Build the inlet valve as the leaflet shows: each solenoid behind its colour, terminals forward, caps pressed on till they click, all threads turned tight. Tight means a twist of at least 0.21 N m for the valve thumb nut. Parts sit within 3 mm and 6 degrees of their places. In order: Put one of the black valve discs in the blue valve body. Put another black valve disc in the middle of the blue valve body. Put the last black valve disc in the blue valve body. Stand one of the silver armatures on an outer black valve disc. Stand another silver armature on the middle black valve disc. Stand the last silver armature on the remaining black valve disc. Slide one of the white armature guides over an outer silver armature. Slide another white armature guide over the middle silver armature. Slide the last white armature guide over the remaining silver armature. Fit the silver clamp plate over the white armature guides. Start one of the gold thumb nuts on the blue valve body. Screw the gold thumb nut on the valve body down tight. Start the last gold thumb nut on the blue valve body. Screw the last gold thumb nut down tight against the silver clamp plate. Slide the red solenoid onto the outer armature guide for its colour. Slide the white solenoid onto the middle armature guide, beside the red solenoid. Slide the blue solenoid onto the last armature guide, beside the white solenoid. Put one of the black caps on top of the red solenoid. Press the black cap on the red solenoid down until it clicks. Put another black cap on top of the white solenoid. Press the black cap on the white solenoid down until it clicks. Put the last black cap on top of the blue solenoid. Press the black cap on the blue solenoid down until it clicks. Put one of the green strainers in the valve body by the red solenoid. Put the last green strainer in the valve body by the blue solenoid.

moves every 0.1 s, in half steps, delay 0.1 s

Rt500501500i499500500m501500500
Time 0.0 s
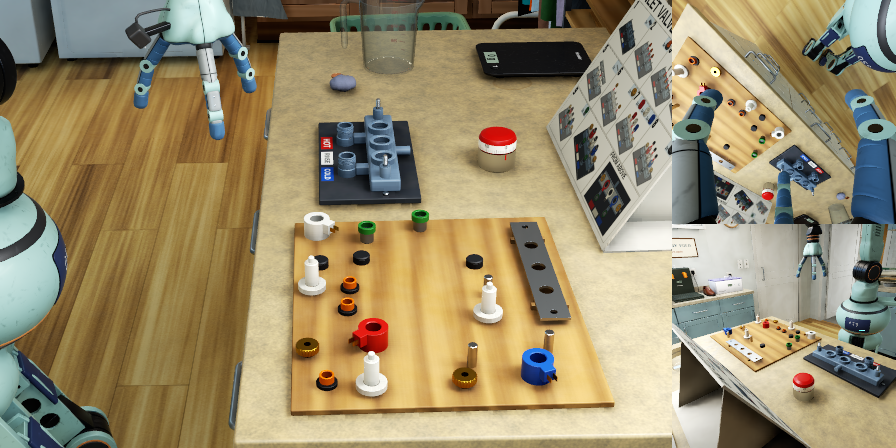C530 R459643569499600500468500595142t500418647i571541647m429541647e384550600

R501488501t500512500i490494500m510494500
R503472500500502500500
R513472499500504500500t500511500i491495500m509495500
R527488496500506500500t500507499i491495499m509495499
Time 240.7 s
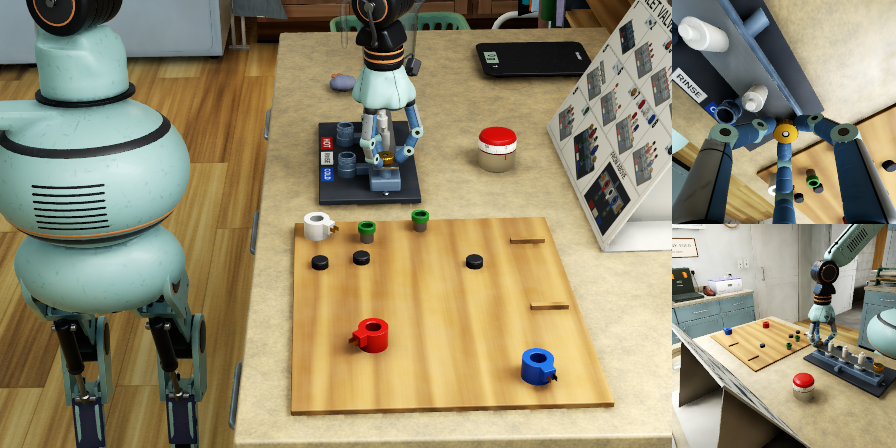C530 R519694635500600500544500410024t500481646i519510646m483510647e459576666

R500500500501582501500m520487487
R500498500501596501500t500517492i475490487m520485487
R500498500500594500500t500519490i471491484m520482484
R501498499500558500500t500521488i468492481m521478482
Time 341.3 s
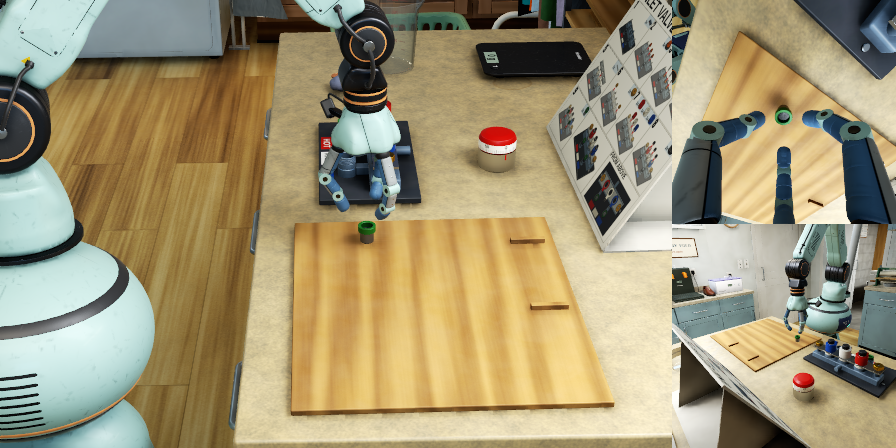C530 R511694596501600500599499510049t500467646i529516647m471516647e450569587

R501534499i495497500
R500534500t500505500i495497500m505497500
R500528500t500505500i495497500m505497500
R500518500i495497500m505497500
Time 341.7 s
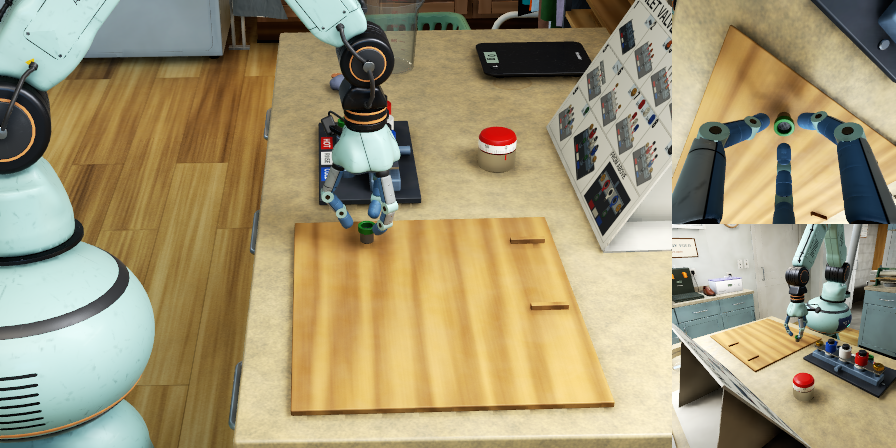C530 R511701595500600500599500510036t500474646i523512647m477513647e454572588

R500508500501500501500t500505500i494497500m505497500
Rt500505500i494497500m505497500
Ri494497499m505497499
R500500500t500505500i494497499m505497499
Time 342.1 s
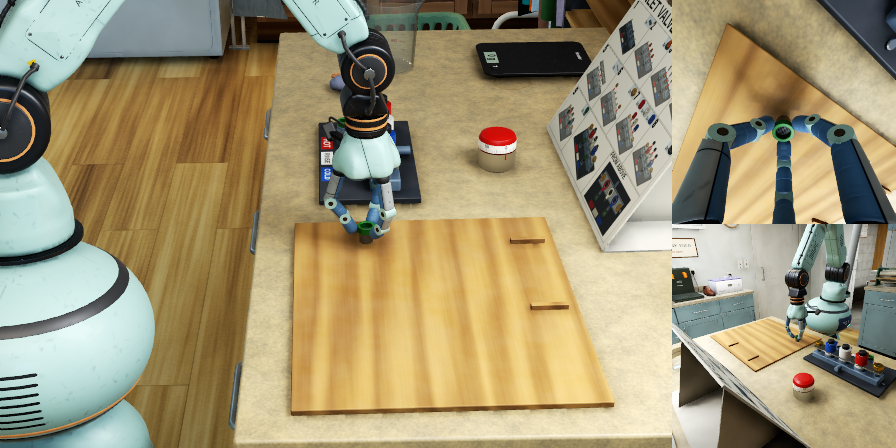C530 R511703595500600500599500510023t500480647i517509647m483510647e455573588

Rt500502499i496498498m504498498
Rt500506497i491495495m509495496
R500498500t500510495i486492492m514492493
R500482500t500511495i486492492m514492492
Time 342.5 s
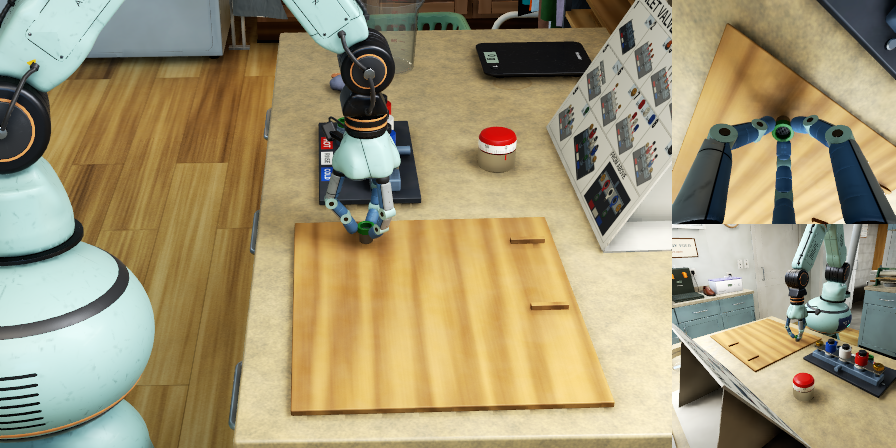C530 R511703595500600500599500510021t500480646i515508647m484509647e455573588

R499464501
R499444510
R497432525500502500500m513493493
R493442552
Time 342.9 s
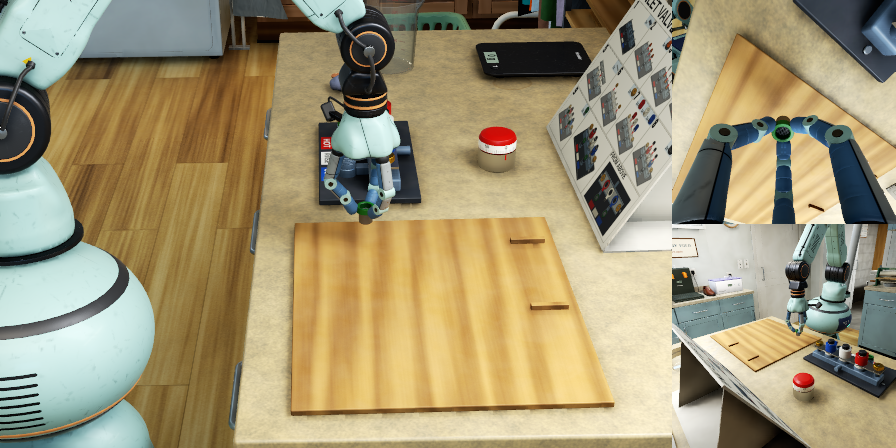C530 R511693597500600500600500510020t500481646i515508646m484508646e451570587

R490460578500504500500
R487470603500506500500
R486472616500506500500
R485472620501506501500
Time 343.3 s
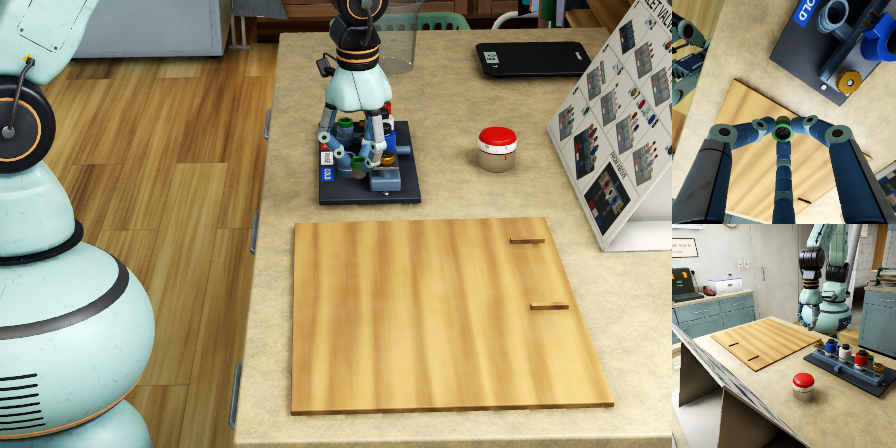C530 R509684616500600500600500506020t500481646i515508646m484509646e444567592

R485474617501506501500
R487482603
R489492585501502501500
R493520561
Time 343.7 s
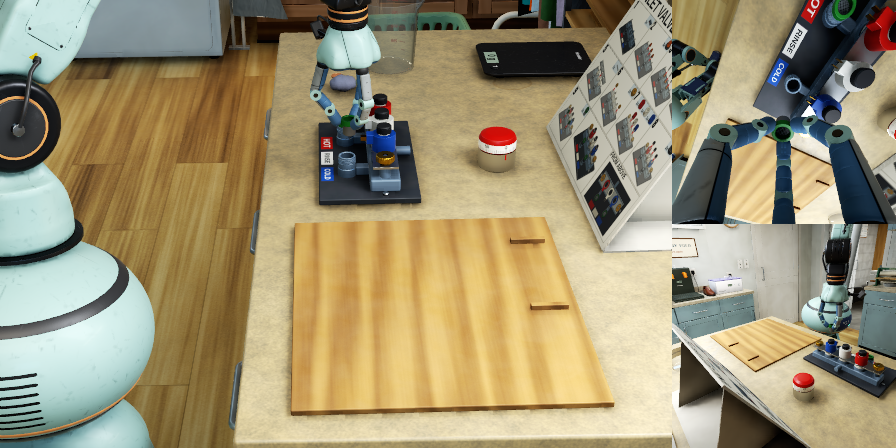C530 R505679640500600499600500503020t500481646i515508646m484509646e442570602

R496548535
R499552516
R500542506
R500522500501500499500
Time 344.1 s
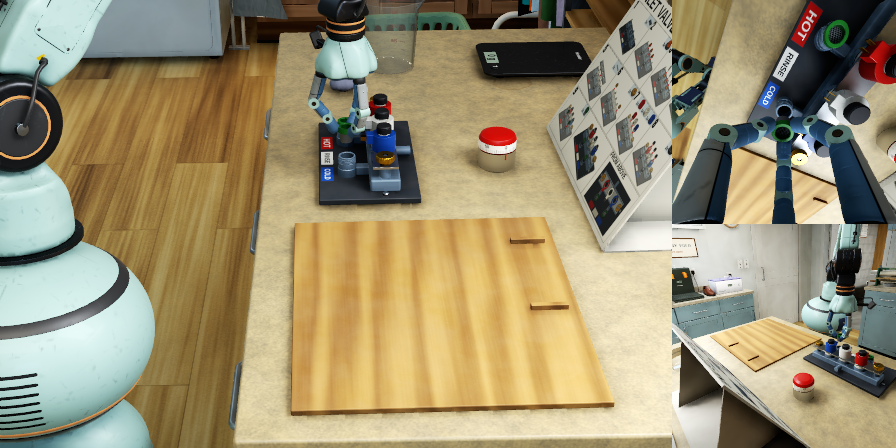C530 R505688647499600500600501502020t500481646i515508646m484509646e444575607

R500508500
hold
hold
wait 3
R500512500i487492493
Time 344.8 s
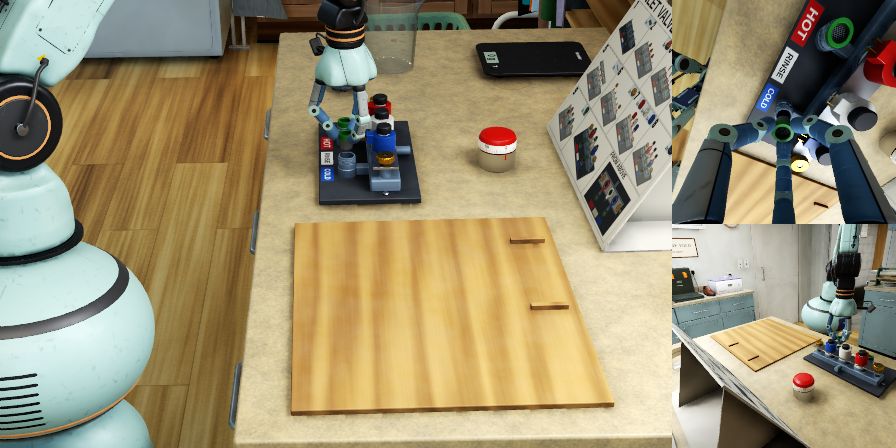C530 R505690647500600500600500502020t500481646i515508646m484509646e445576608

R499524501
R500530503
R501530501
R500524500
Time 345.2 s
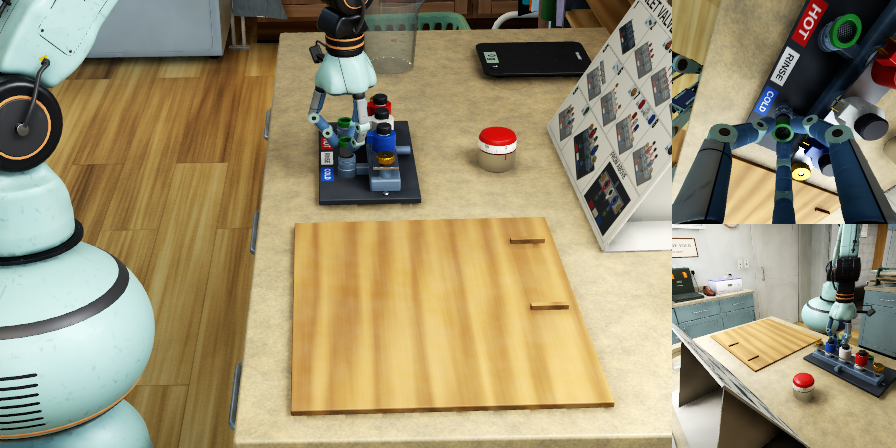C530 R504694647500600500600500502020t500481646i515508646m484509646e447578609

R500518500
hold
hold
hold
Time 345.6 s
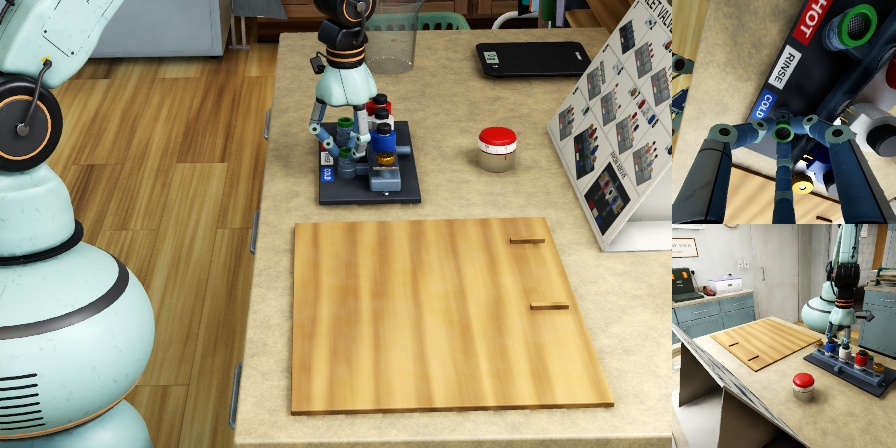C530 R505698647500600500600500502020t500481646i515508646m484509646e448580610

Rt500508496i490494495m510495495
Rt500503499i497498499m503498499
Rt500499500i501501500m499500500
Rt500497500i503502500m497501500
Rt500495500i504502500m496502500
R500500500t500492500i508505500m493504500
R500492500t500495500i506504500
R500484500m496503500
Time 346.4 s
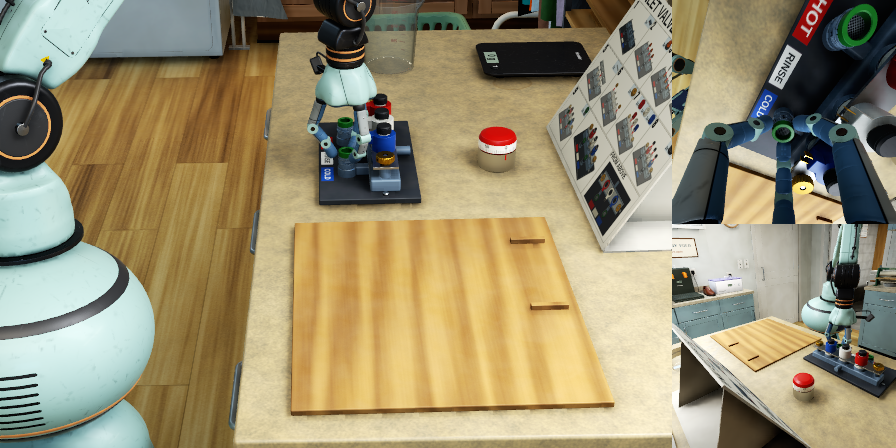C530 R504698647500600500600500502030t500476646i519511647m480511646e448580610

R500482500m499501500
R500484500
R500490500
R500496500
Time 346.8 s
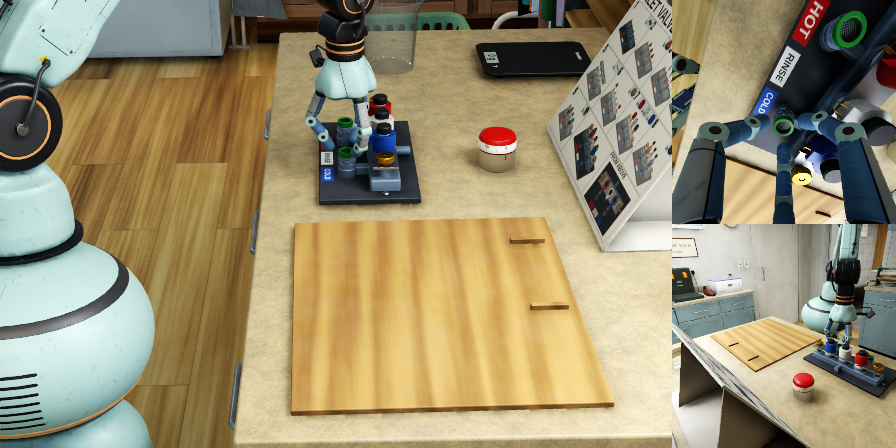C530 R504695647500600500600500502038t500473646i523513647m476513646e447578609

hold
hold
R500480500500494500500t500487500i511506500m489506500
R501458501500486500500t500476500i521512500m479512500
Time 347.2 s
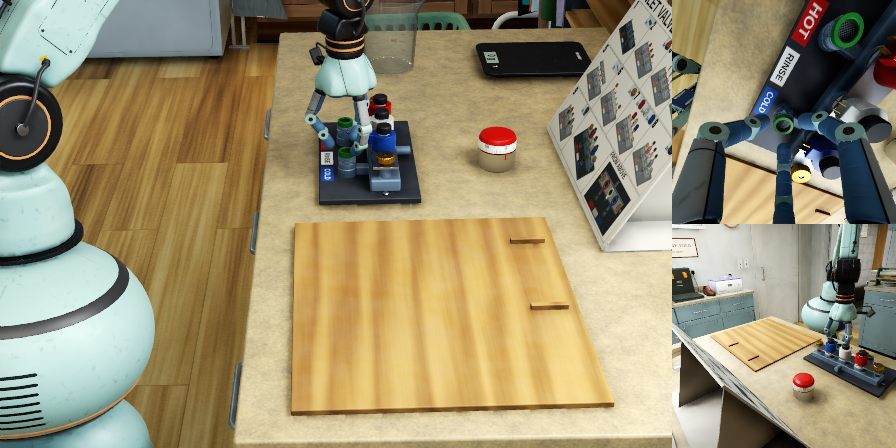C530 R504694647500600500600500503038t500473646i524513647m476513646e447578609

R501440507500466500500t500471500i525515500m475515500
R501432513500446500500m481511500
R506432523500438500500
R507436530499436501500
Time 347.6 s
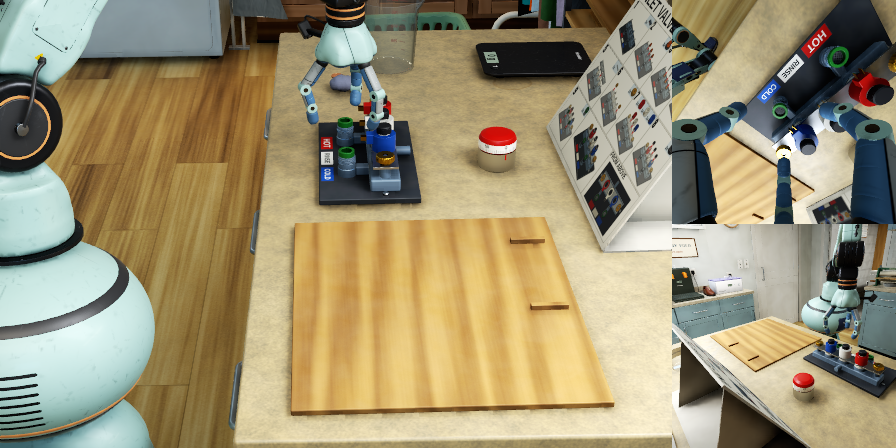C530 R505680649500600501594500533095t500444646i548528647m452527647e443574607

R507438533497434500500
R509436534499434499500
R507438533500440500500i501500500
R507444530500446500500
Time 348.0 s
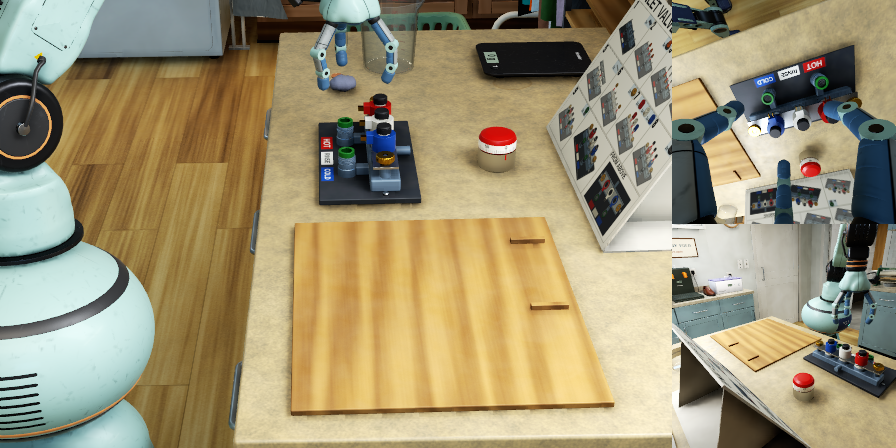C530 R507666656500600500567500574099t500442646i550529647m450529647e441573607

R506474525500464500500
R504506518500484500500
R504526510500494500500
R501530504
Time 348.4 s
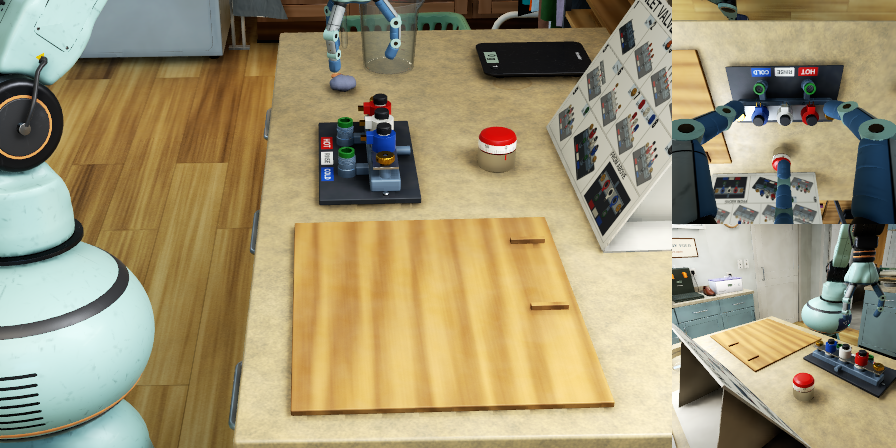C530 R508663661500600500549500587099t500442646i550529647m450529647e442574609

R500520500
R500508500
hold
hold
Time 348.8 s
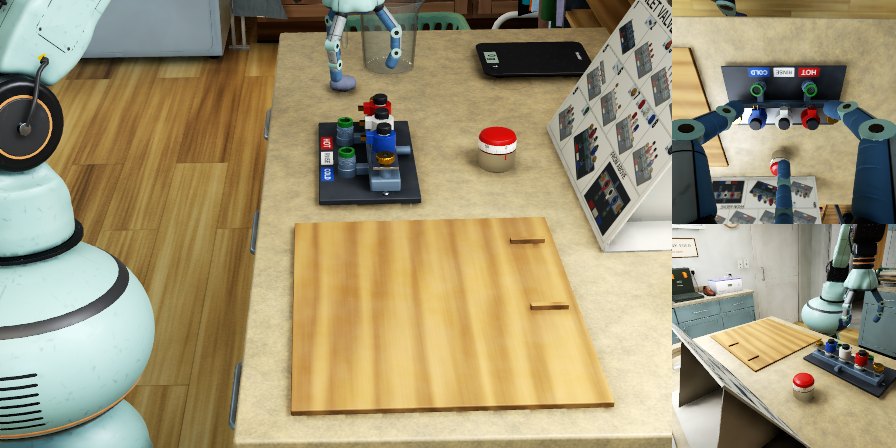C530 R508666662500600500548500588099t500442646i550529647m450529647e443576610

hold
hold
hold
hold
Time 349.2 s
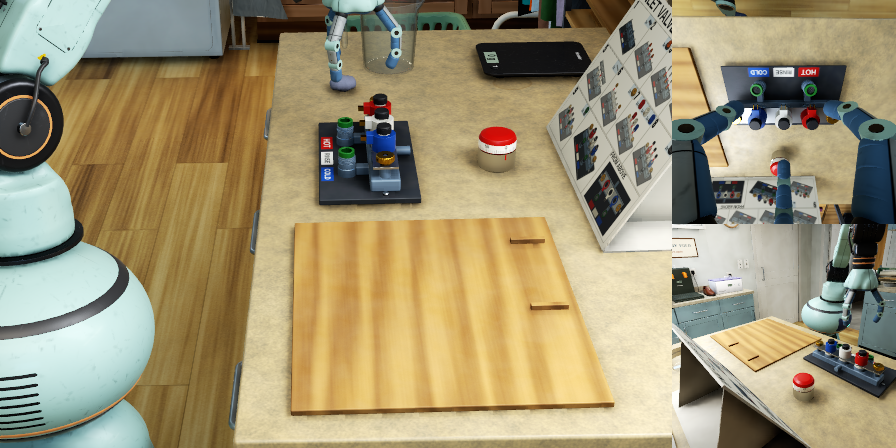C530 R508666662500600500548500588099t500442646i550529647m450529647e443576610

hold
hold
hold
hold
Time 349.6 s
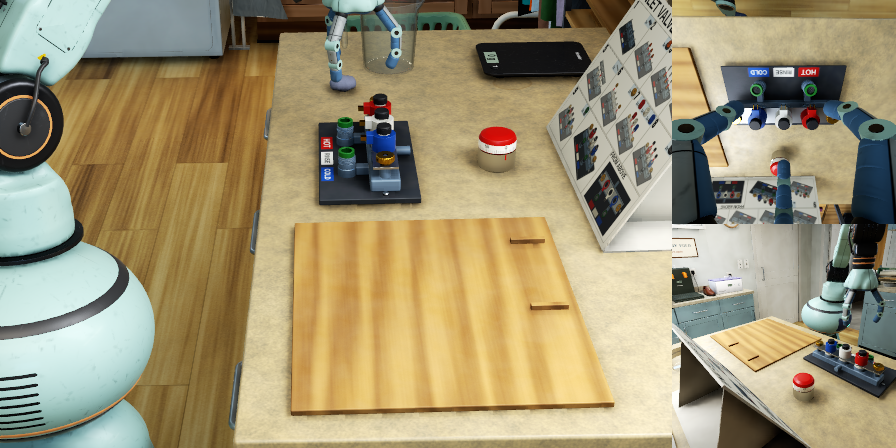C530 R508666662500600500548500588099t500442646i550529647m450529647e443576610

done
